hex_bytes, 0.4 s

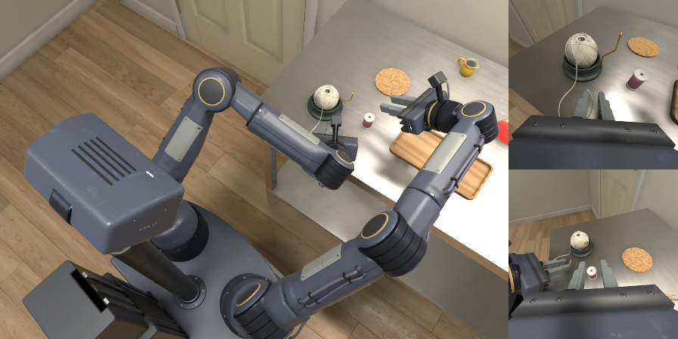R 282 844 566, -53 57 62, 76 0 65, 27. L 156 955 554, 13 61 78, 99 0 -17, 17. Base. Camera 1796, -5 90 43, 100 6 0

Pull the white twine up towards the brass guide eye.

800800800800800800C117BD800832800800800D86800800800
